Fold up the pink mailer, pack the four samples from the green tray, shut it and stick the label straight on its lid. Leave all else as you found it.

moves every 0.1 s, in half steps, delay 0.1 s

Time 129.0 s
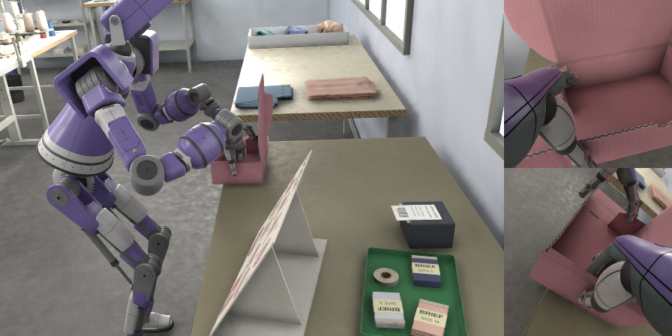C526 R476689633502600494511505599004t514538625i523557623m505557622r489544555e419659569 L470687686501589455400501500096t499502623i521371607m505366606r485369604e387676745

Rt505533484i499495498m500496498
Rt504529487i499496499m500498499
Rt503526488i500498499m500499499
R488538500t503525490i500499500m501500500
Rt503523491
R490540501t503523491m500501501
Rt503522492i500499500
R492542499t503522492
Rt503521492i500501500
hold
Rm500501500
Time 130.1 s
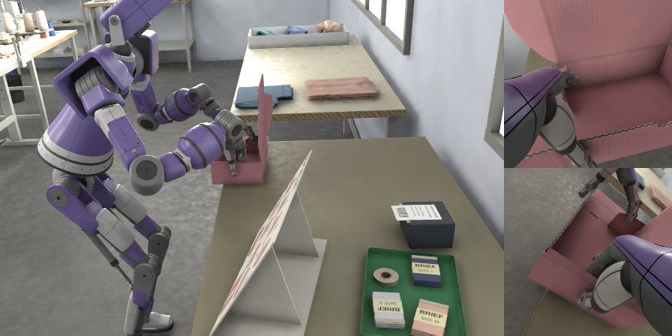C526 R476689633502600495511505599007t515537625i523558623m506559622r489543554e419659569 L470687686501589455400501500096t499502623i521371607m505366606r485368604e388676745

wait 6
Rt502521493
hold
hold
hold
R492542499501502510500
R492542497497502510500
R492540497495502509500 L502502498
R493540495495502509500
R493540495495502509500
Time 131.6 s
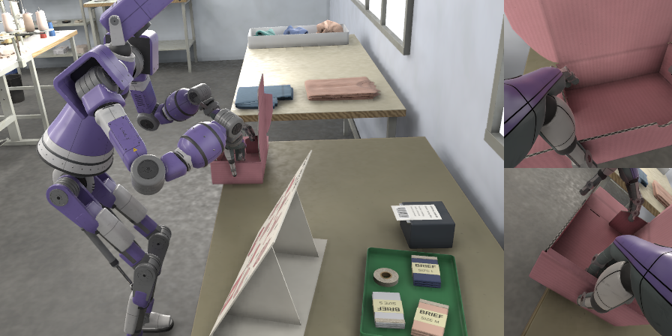C526 R476689633502600491511509599007t515537625i523558623m506559623r489543554e420659569 L470687686501589455400501500096t499502623i521371607m505366606r485368604e388676745

R493540495495502509500
R493540495497502510500
hold
hold
hold
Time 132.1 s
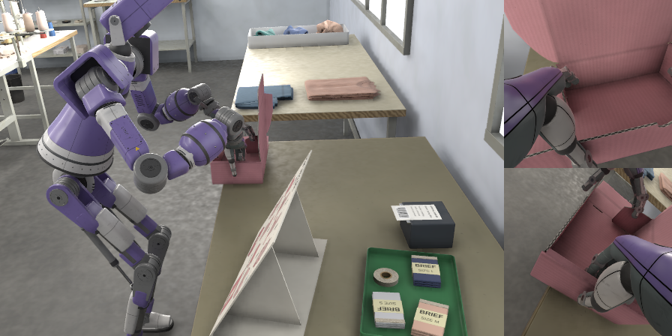C526 R476689632501599487511513599006t515538625i523559623m506560623r489543553e422658570 L470687686501589455400501500096t499502623i521371607m505366606r485368604e388676745

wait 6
R493536495t504527488i499495498m500496498r500500503 L502504498
R492532497t505533483i499491497m500492497
R494524497503500508500t505534483 L502506498
R496516499505500507500t505534483i499491497m500492497 L502508498
R498508502509502507500 L502510498
R498502502513502506500 L500512498
R500498502520502503500 L500512498
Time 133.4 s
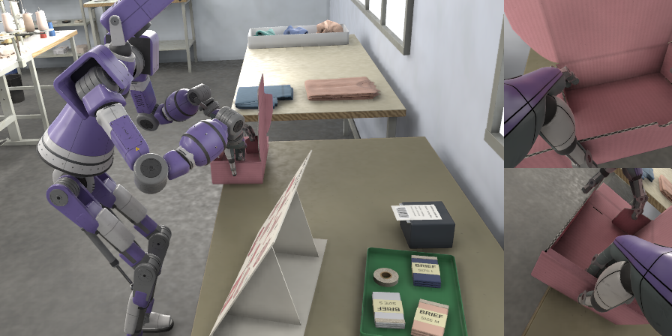C526 R476689632500599488510512599004t514539624i523558623m506558623r489543554e422658570 L470687686502589455400502500096t499502623i521371607m505366606r485369604e387676745

R500498500524502501500t505534482 L500512498
R500498500522502501500t506535482
R500498500520502503500
R502500500518502502500m499494497
R502500500514502502500i499493497
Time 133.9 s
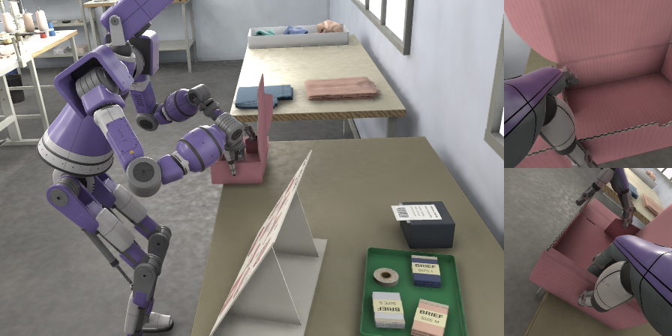C526 R475688633501600504510496599004t514538625i522557623m506557623r489544557e417660568 L470687686502589455400502500096t499502623i521371607m505366606r485369604e387676745

R502500500
hold
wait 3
R502504500t506537481
R502508500501502504500
R502514500499502504500
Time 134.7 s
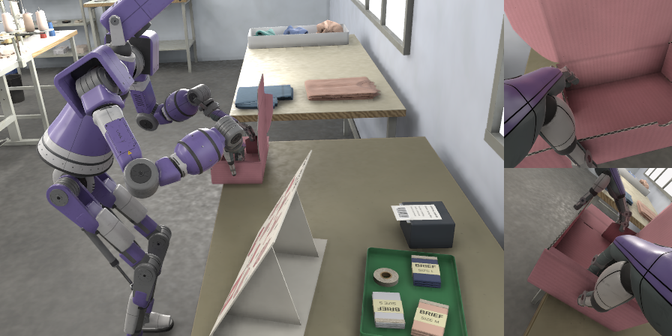C526 R475688633502600508509492599004t514538625i522557623m506557623r489545557e415660567 L470687686502589455400502500096t499502623i521371607m505366606r485368604e387676745

R502520500499504504500
R502526500497504506500t505536481
R500532500t505536482i499492497 L503512496
R500534500499502508500
R500536498m500494497
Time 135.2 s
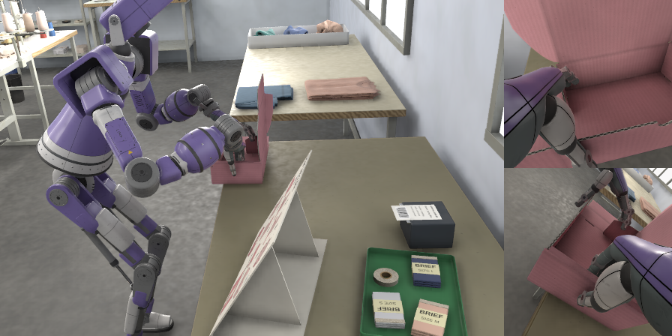C526 R475688633503600504509495599004t515537625i522556623m506557622r489544556e416660568 L470687686502589455400502500096t499502623i521371607m505366606r485368603e387676745

hold
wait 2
Rt500497499i498487494m499488493r500500501
Rt500489499
Rr500500501
Rt500490499
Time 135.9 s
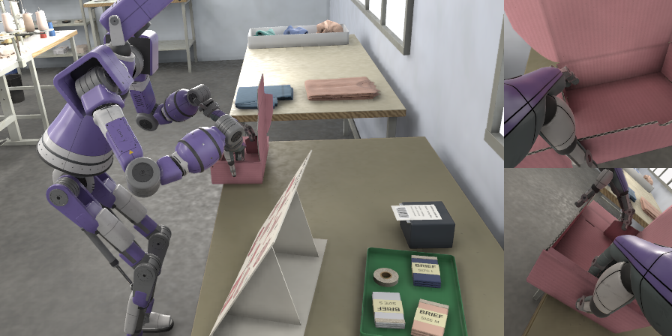C526 R475689634502600505509495599007t514530625i521551621m505551620r489543554e417660568 L470687686502589455400503500096t500502623i521371607m505365606r485368603e387676745

Rt500496500
Rt500504501i500494497m500495496r500501503
Rt500507501i500493496m500494495
Rt500507500i499492495m501493494
Rt501511500i499491495m501493495
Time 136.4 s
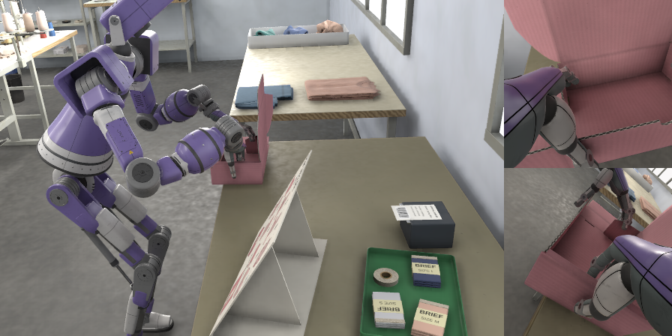C526 R476689634502600505510495599006t514526626i522547619m504548617r490543553e416661569 L470687686502589455400503500096t501502623i521371607m505365606r485368603e387676745

Rt502515499
Rt502517498i501492495
R500526488499502506500t504523495
Rt504525492
Rt504523493
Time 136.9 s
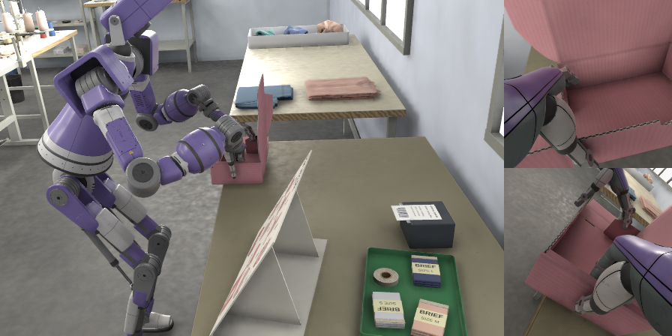C526 R476689634502600504510496599005t515528627i518547619m506548617r490543553e417661569 L470687686502589455400503500096t501502623i521371607m505365606r485368603e387676745

Rt500514497i504511505m501512508r500497513
R500526488503502506500t501519496i505514506m501510507r500497511
R500524486505502507500t501524494i504511505m500506505r500498508
R500522486511502510500t502524493i502503501m500499500r500500504
R500520482515502510500r500500501 L502510500
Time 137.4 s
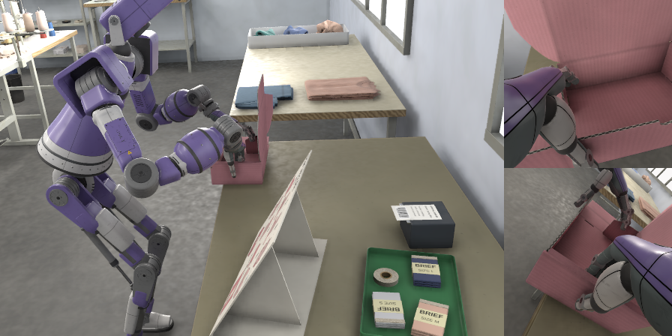C526 R475689633503600506510494599012t515532626i523560624m506557624r489543557e416660568 L470687686502589455400503500096t501502623i521371607m505365605r485368603e387676745

R501518478521502509500
R501518476525504507500r500499499
R498518482529504506500
R498518484531504506500
R500518486531504506500r501499499
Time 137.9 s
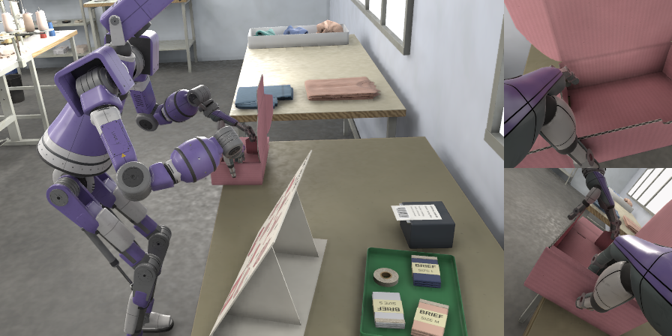C526 R475688631503597526509474596008t515534626i523559624m506557624r489545559e411662566 L470688685502589455400503501096t502501623i521371607m505365605r486368603e387676745

R500518488528504504500
R499518492518504504500
R499516496509502507500t501518494m499495498r500499499
R500514498501502506500i500498499
R500514498497502506500
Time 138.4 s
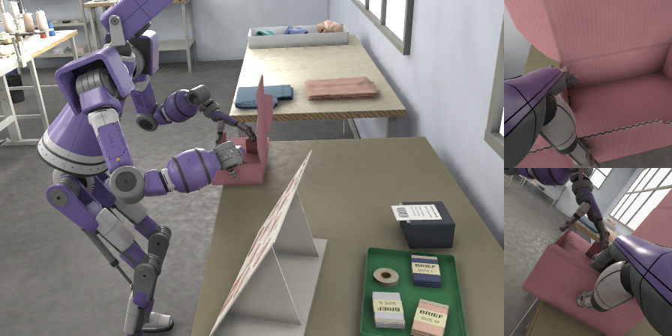C526 R475688630504591541509458590008t515537626i523560624m506559625r489546560e406665566 L470688685502589455400503501096t502501623i521371607m505365605r486368603e387676745

R500514498495502507500
hold
hold
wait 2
Rt502518493i499496499m500493496
Rt502519493
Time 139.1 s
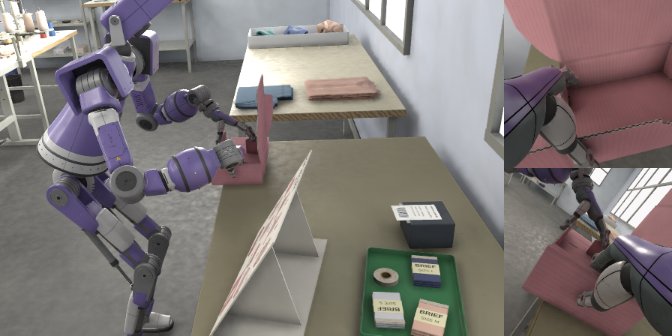C526 R475688630504592539510460591008t515537625i523560624m506559625r489546560e406664566 L470688685502589455400503501096t502501623i521371607m505365605r486368603e387676745

R500518500i499495499m500492496
R500520500t502519493
R500524498497500506500
R500528498t502521493i500497499m499494497
R500532498495500507500
R500536498 Lt499494501
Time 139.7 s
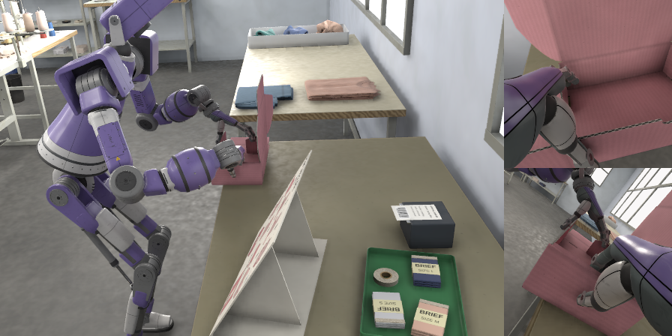C526 R475688630505592539509461591007t515538625i523560624m506559625r489546560e406664566 L470688685502589455400503501096t502501623i521371607m505365605r486367603e387676745

R500538500 Lt499492501
R500540500 Lt499491501
R500540500494500511500
Lt498493501
Lt497494501
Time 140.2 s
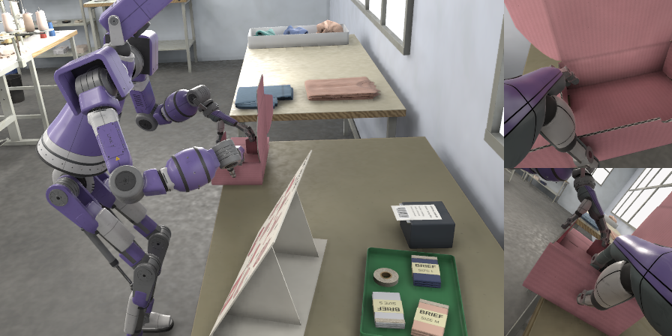C526 R475688629506592538509462592007t516539625i524561625m506560625r489547560e406664566 L469688685502589455400503501096t502498624i521371607m505365605r486367603e387676745

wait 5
R500542502
R500544502t501518493r500499499
R498544502496502514500
R498544502496502516500
R497544504496500518500
R497544504497498520500
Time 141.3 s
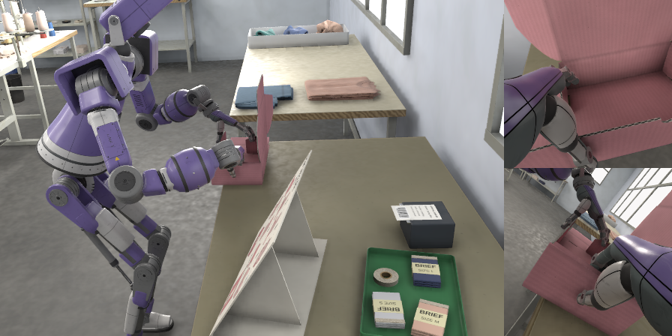C526 R475688629506592538510461592007t515539625i524561625m506560625r489547561e406664566 L469688685502589455400503501096t500497624i521371607m505365605r486367603e386676745

R496544503497498522500
R496544503495500522500
R496544503495500522500
hold
R496544503495498520500
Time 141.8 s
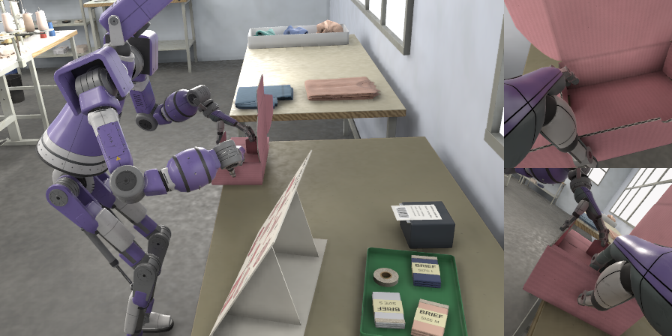C526 R475688630502592540512460591007t514539625i523561625m506560625r488547561e407664566 L469688685502589455400503501096t500497624i521371607m505365605r486367603e386676745

hold
hold
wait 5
R496542503494498517500 Lm495504502
R497540504494498515500
R498534502494498513500
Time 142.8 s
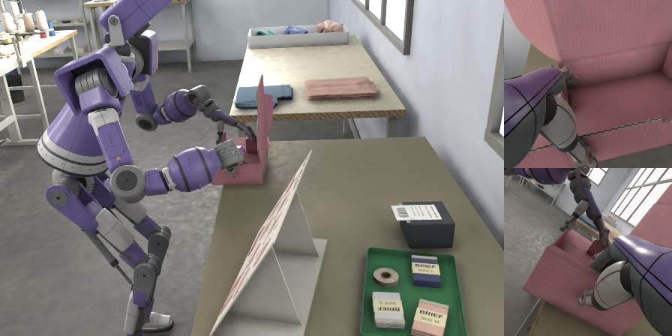C526 R475688630501592539512461591007t514539625i523561625m506560625r488547561e407664566 L469688685502589455400503501096t500497624i521371607m506364605r486367603e386676745

R498528502495500509500
R500522502495500507500 L506506503499500506500m494504503
R500516502495498505500 L506506501499500508500m495503502
R500514500495498505500 L506504501498498512500
R500512500497500506500 L504502503498498514500
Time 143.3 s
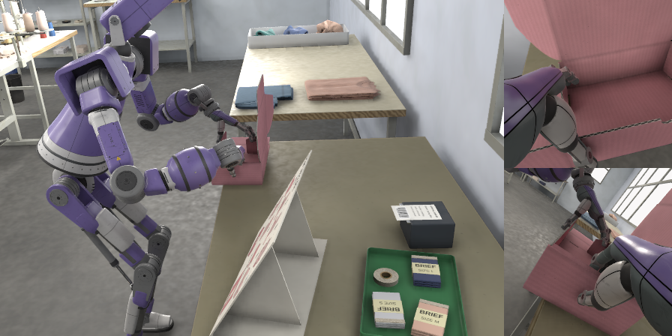C526 R475688630504593538510462592007t515539625i523561625m506560625r489547560e406664566 L470687685500589455400501501096t500497624i521371607m507364604r487367603e387676745

R500512500497500506500 L502500500500500514500
L502500500500500512500
L502502500500500512500m495503502
hold
Lm495502502
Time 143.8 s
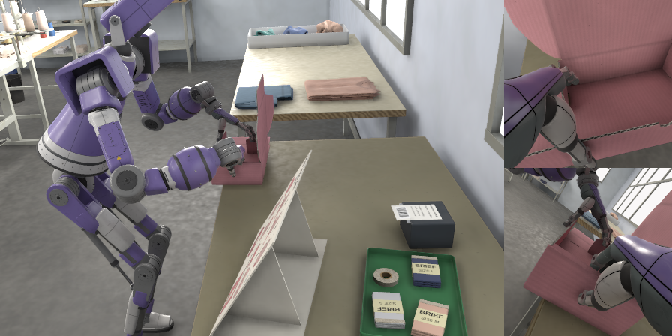C526 R475688630503593537510463592007t515539625i524561625m506560625r489547560e407664566 L470686685495590456400495501096t499497624i521371607m508364604r487367602e392676745

Lt501496501
hold
Lm496502502
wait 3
Lt494501498
hold
Lm496502502
Lt499502500
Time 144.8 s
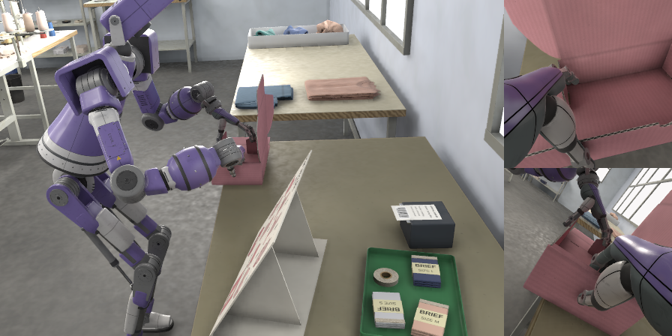C526 R475688630503593537510463592007t515539625i524561625m506560625r489547560e407664566 L470686685494590456400494501096t495498623i521371607m509364604r488367603e392676745

L502506502t501502500
Lt499502500
Rm500492497 Lt499502499
Lm497501501
Lt500502499
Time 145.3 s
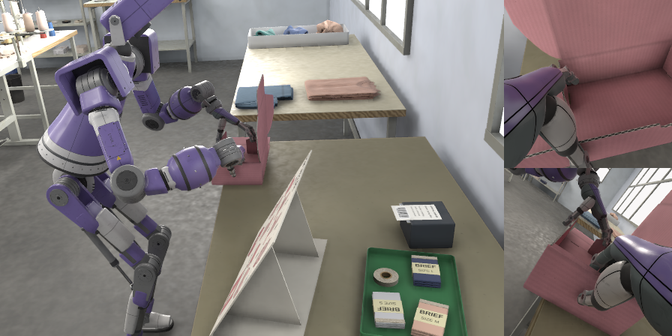C526 R475688630503593537510463592007t515539625i524561625m506560625r489547560e407664566 L470686686494590456400494501096t493500622i521371607m509364605r488368603e393676745

Rt501519493
Lt502502500
Lt503503500
Rt501517494 Lt506502501m497501501
R500510500500500502500t501516494i499497499m500493497 Lt504502501
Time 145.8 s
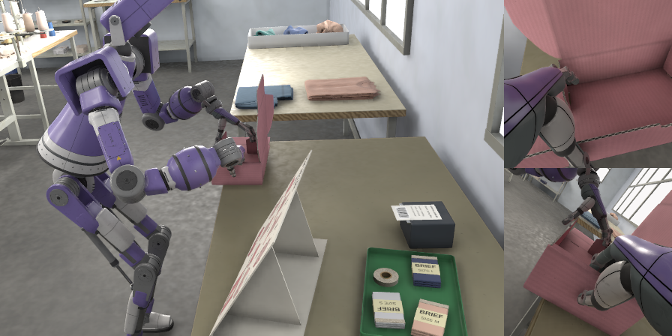C526 R475688630503593537510463592006t515539625i524561625m506560626r489547560e407664566 L470686686494590456400494501096t496504622i521371607m510364605r488368603e393676745

R500510500498500500500t501514495m500494497 L502508500t502502501
R498508500498500498500t500514495i500498499 L500510500
R498506500499500494500t500513495 L500512500t495500499r502503502
R498506500497500492500t500512496m499495498 Lt494499499m498501501
R498504500497500492500r500499499 Lt495500498r501502501
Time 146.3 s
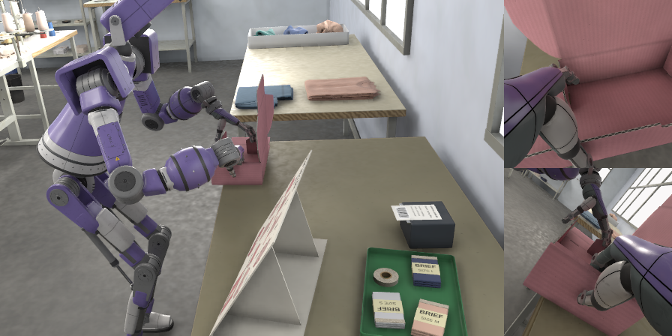C526 R475688630508593536509463592007t515539625i524561624m507561625r489546560e405664566 L470687686495590456400494501096t496506622i521371607m511364604r489368604e392676745

R498502500499500494500 L500510500
R498502500499500494500t500511497r500499499 Lt499499500
Lt504500501m497502502
Lt504502501m498502502
Rt500510496r501499499 Lt500501500r501501501
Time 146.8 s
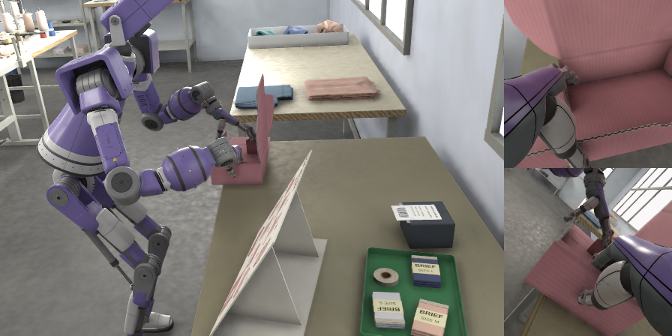C526 R475688630513593535507464593007t515540625i524562624m506561626r489545559e403664565 L470687686495590456400495501096t495505621i522371607m512363604r489368603e392676745

Lt498501499
Rr500499498 Lt496500499m498503502
Lt498501499
hold
Lm498502502
Rt500507498i500498500m500495498r500500499 Lt500501500
R502500502t500502499i500499500m500498499
Rt500499500i500501500m500501500r500500501 Lm498503503r501501501
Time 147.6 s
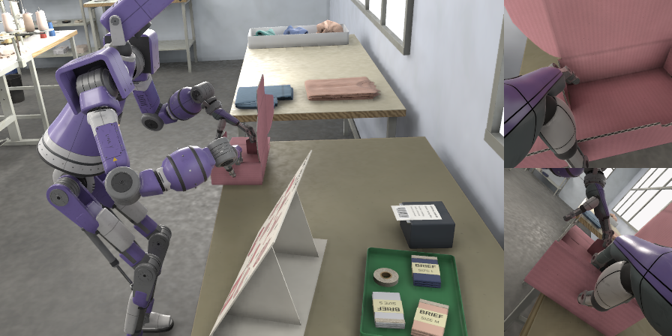C526 R475688630513593535507464593007t515540625i524562625m506561626r489544557e403664565 L470687686495590456400494501096t492507620i522371608m512363604r489368603e392676745

R501500504t500499500m500502500r500500501 Lt500499500m499503502
Rt500499500i500502500m500502500
R502502502t500499500i500502500m500502500 Lt499500500
Rt500500499 L502508500t499501500
Rt500500499 Lt500501500m499503503
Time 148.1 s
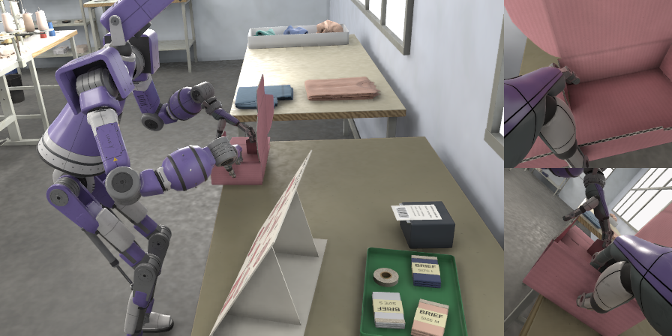C526 R475688630513593535507464593014t515536625i524565625m506565626r489544557e403664565 L470687686494590456400494501096t493508620i522371608m513364604r489368603e392676745

Ri500500499m500499499 Lt497501499
Lm499504503
hold
Ri499502501m500498499r501496509
Rt500506498i499500500m500496498r501496508
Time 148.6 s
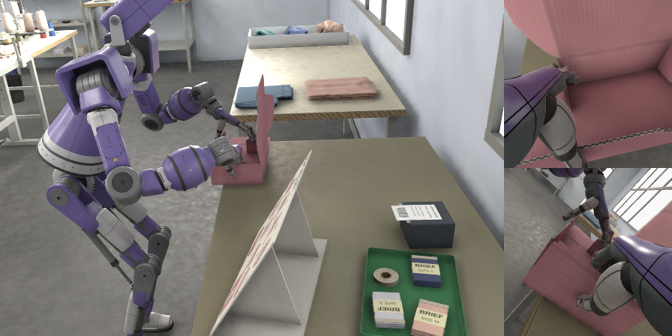C526 R475688630513593535507464593017t515535624i524567624m506566626r489544557e403664565 L470687685495590456400494500096t490509619i523371608m513364604r489368603e392676745

Rt501511497i499497500m500493498r501498504
Rt501513495i499494499m500492497r500500497
Rt501513495m500492497r500500497
Rt501511496r500500497
Rt501509497i500499500m500496499r500500497
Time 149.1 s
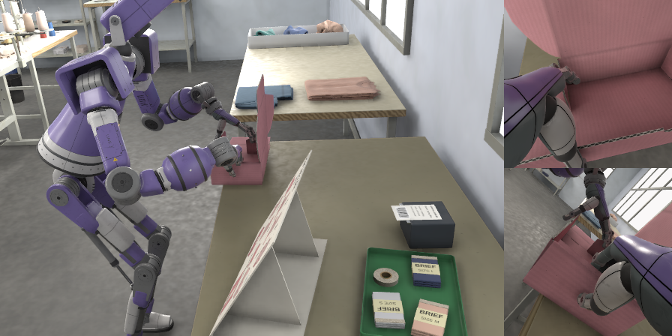C526 R475688630513593535507464593010t515538623i523563624m506562625r490541562e403664565 L470687685494590456400494500096t489509619i523371608m513364604r489368603e392676745

Ri501500500
Rt500507498i501501500m500498499r500501497
Rt501512496i500499499m500496498
Rt501517494i499496499m499493497r500501497
R500500500t501518493i499495499
Rm499493497r500501497
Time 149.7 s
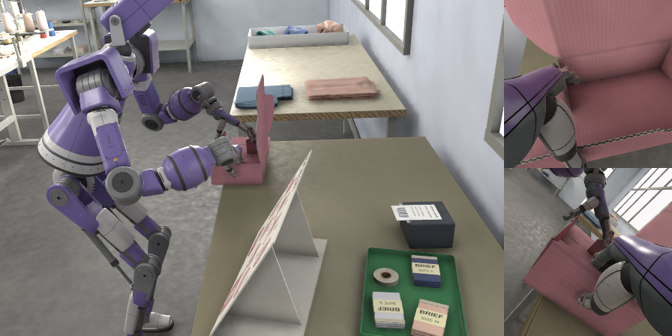C526 R475688630513593535507464593009t516538624i523563624m506562625r490542559e403664565 L470687685494590456400494500096t489509619i523371608m513364604r489368603e392676745

R500500498t501517493i500496499m500493497
hold
hold
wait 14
R498504500
R498506500
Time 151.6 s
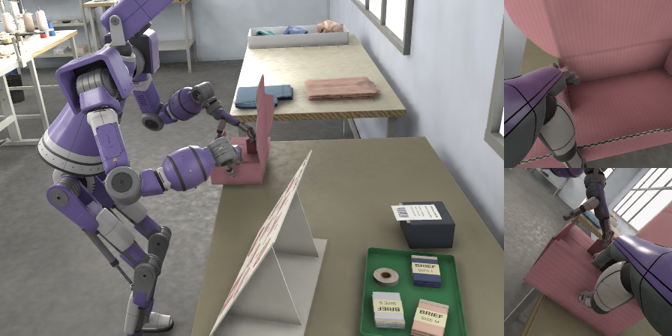C526 R475688630513593535507464593006t515540623i523562624m506561625r490543556e403664565 L470687686494590456400494501096t489509618i523371608m513364604r489368603e392676745

R500510500
R500516500
R500520500
R500524500t501515494i499495498
R500528500t502516494i499495499m499492497
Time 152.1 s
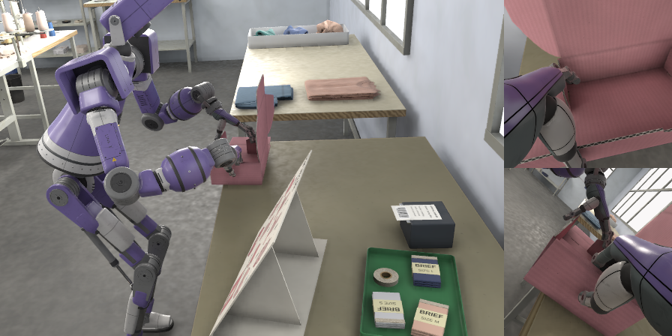C526 R475688630515592536506463593006t515541623i523562624m506561625r490544556e402665565 L470687686494590456400494501096t489509618i523371608m513364604r489367603e392676745

hold
R500530500 Lm499502502
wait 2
Lm499503502
hold
R504502501500500500500 L504502501500500500500m499502501
Lm499502502
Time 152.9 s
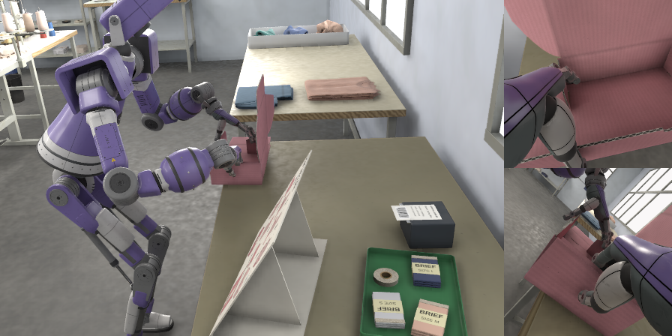C526 R475689630516592536506462592005t516542623i523562624m506562625r490544557e402665565 L470687686494590456400494501096t489509618i523371608m513363604r489367603e392676745

R504502501 L502502500
hold
L500502500
Rt501514494 Lt499500500
R500502500498500502500t501512496i500496499m500492497 Lr501501500
R500502500496500501500t501511496m500493497 L500504500t498500499
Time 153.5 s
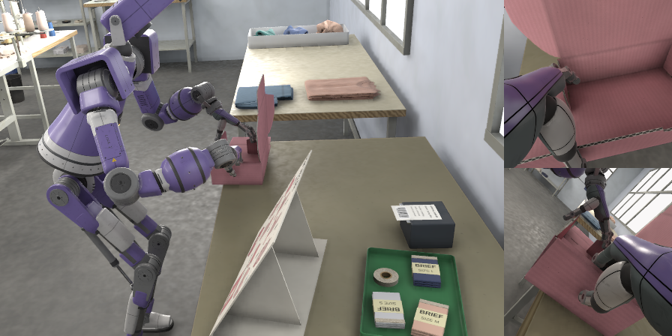C526 R475688630516592536506462593005t515542623i523562625m506562625r490543556e402665565 L470687686495590456400495501096t489509618i523371608m513363604r489368603e392676745

R500502502494500501500t501510496i500497499 Lm500503502r501500500
R500502502492500501500t501509496 L500504500
Rt501509497m500494498
R500502500 Lt500499501r501501501
R500500500i499497499 L500500500500500500500
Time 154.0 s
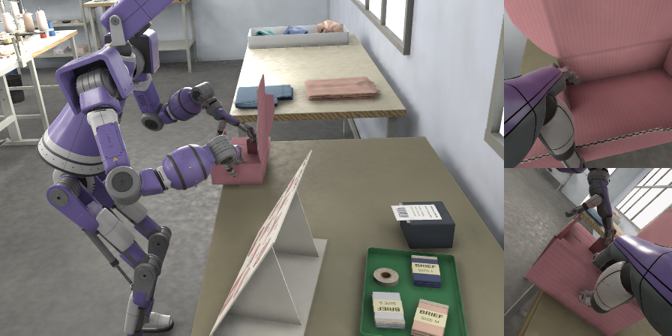C526 R475688630515594532506467594006t516541623i523563625m506562625r490543555e403664565 L470687685495590456400495501096t488510617i523371608m513364604r489367603e392676745

Lr502502501
hold
hold
hold
Lt499494501
Lt499499500
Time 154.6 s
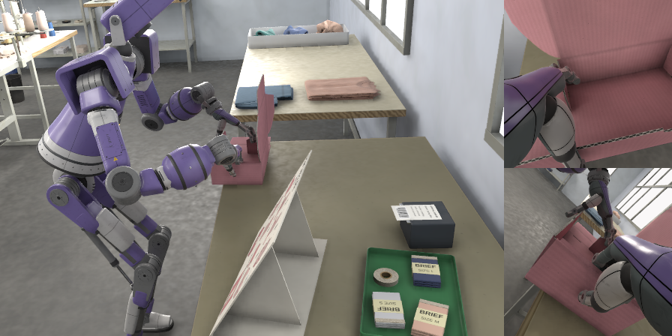C526 R475688630515594532506467594006t516541623i523563624m506562625r490543555e403664565 L470687685495590456400495501096t488510618i523372608m513364604r489368603e392676745

Ri500498500
Lt499502499
hold
Rt502509497i500497499 Lt499500500
Lt500499500
hold
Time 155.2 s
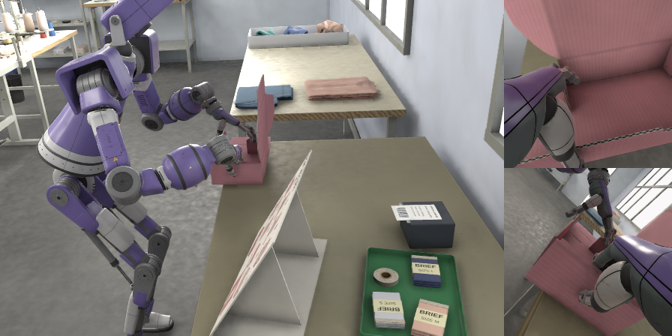C526 R475688630515594532506467594006t516541623i523563625m506562625r490543555e403664565 L470687685495590456400495501096t486510617i523372608m513364605r489368603e392676745

hold
hold
R500502500498500500500
R500502502496500499500
R500500502494500501500
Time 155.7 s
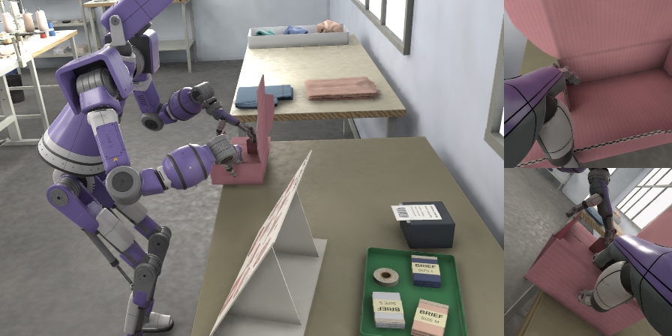C526 R475688630515594531506468595006t516541624i523563625m506562625r490543555e403664565 L470687685495590456400495501096t487509617i523372608m513364605r489368603e392676745

R502502502492500501500
R502504502490500501500
R500504502490500503500
R500508502492500503500
R500512502494500501500 Lt501498501
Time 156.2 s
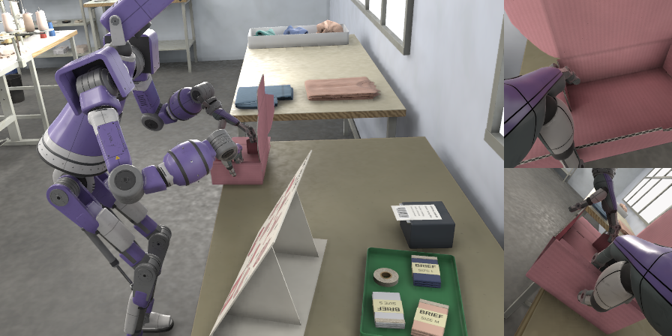C526 R476688630515596524506475597006t516542624i523563625m506562625r490543555e405663564 L470687685495590456400495501096t486510617i523372608m513364605r489368603e392676745

R500518502 Lt501499501
R500522502
R500526502t500508497
R499530504
R499532504
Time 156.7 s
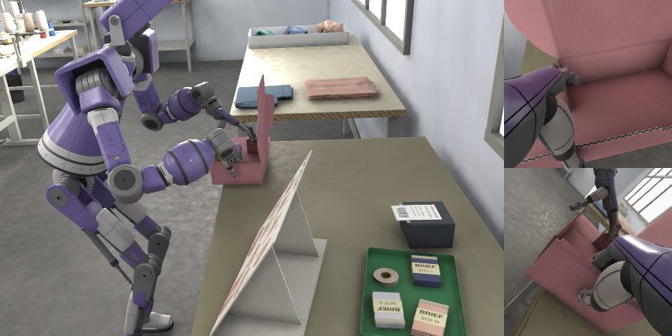C526 R476688630517596523506475597006t517542624i523563625m506562625r490543554e405663564 L470687685495590456400495501096t487509618i523372608m513364605r489368603e392676745

R499536504
R499538504
hold
hold
Lm500502501
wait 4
L504502501
R499538504
hold
hold
hold
R498540502
hold
R498542502
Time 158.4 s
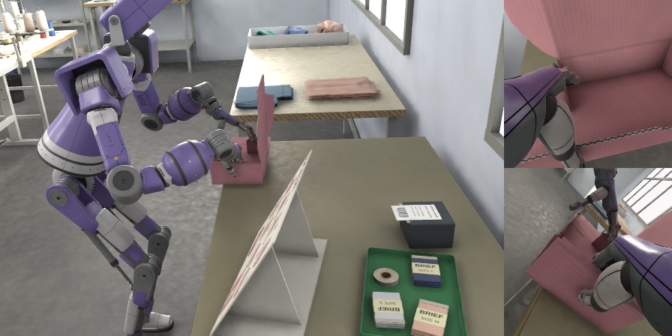C526 R476688630519595524506475597006t517542623i523563625m506562625r490543555e405663564 L470687685495590456400495501096t487509618i523372608m513364604r489368603e392676745

R498544502
hold
R496546499
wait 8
Lm500501501
hold
hold
Lt498499500
hold
Lt499495501
Lt501493502
Lt501495501
Lt499500499
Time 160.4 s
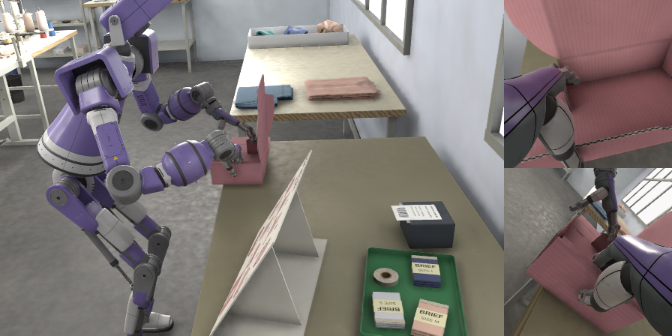C526 R476688630519595524505474596006t517542623i523563625m506562625r490543555e404663564 L470687686495590456400495501096t486506618i523372608m513364604r489368603e392676745

Lt498502499
hold
hold
hold
hold
